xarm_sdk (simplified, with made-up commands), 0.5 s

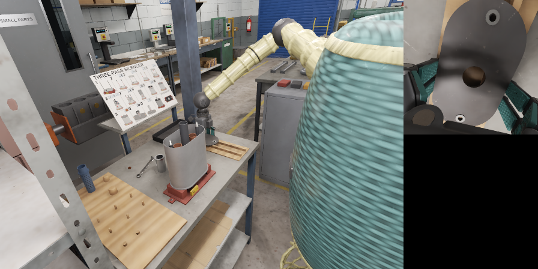R 605 -535 17, 0 0 -100, -27 -96 0, 105. Base. Camera 240 414 627, 32 -81 -49, -94 -33 -7
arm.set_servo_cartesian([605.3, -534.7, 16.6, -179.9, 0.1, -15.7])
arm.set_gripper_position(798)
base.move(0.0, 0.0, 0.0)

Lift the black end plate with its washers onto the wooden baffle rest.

arm.set_servo_cartesian([606.0, -534.3, 17.1, -179.9, 0.1, -15.7])
arm.set_gripper_position(850)
